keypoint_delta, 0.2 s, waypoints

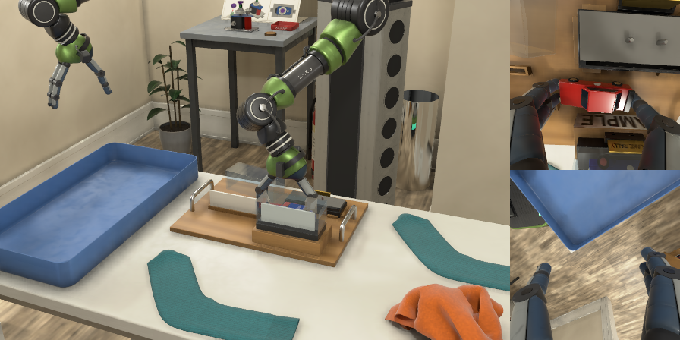R -447 484 1495, 0 100 0, -77 0 -64, 126, tips 0 -75 146, 12 74 147, -12 74 147. L 59 676 1226, 0 100 0, 90 0 -43, 95, tips 0 56 146, 12 -56 147, -12 -56 147. Base. Camera 705, -1 42 91, 100 2 0

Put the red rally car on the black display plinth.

R500500500 L500500500484500508516500492t500482500i500516500m500516500 B500500500
